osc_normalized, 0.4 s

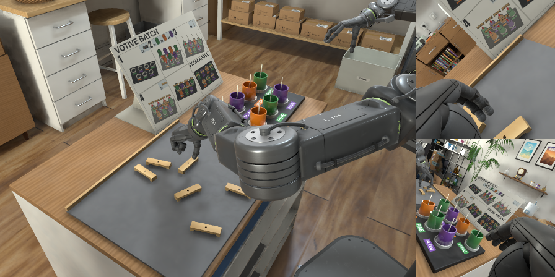R 519 -256 187, -3 44 -90, 59 73 34, 81, tips 13 -10 103, 18 89 104, 3 90 105, -11 90 102, -24 88 86. L 472 439 58, 0 1 -100, -94 -33 0, 32, tips 13 -16 105, 20 -61 106, 5 -61 105, -8 -33 55, -18 -33 50. Base. Camera -129 807 662, 63 -46 -62, -59 -81 1

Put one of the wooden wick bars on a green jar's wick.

[0.000, 0.000, 0.000, 0.000, 0.000, 0.000, -1.00, 0.000, 0.000, 0.000, 0.000, 0.000, 0.000, 0.000, 0.000, 0.000, 0.000, 0.000, 0.000, 0.000, 0.000, 0.000, -0.007, 0.003, -0.025, 0.000, 0.000, 0.000, 0.21, 0.000, 0.000, 0.000, 0.000, 0.000, 0.000, 0.000, 0.000, 0.000, 0.000, 0.000, 0.000, 0.000, 0.000, 0.000, 0.000, 0.000, 0.000]
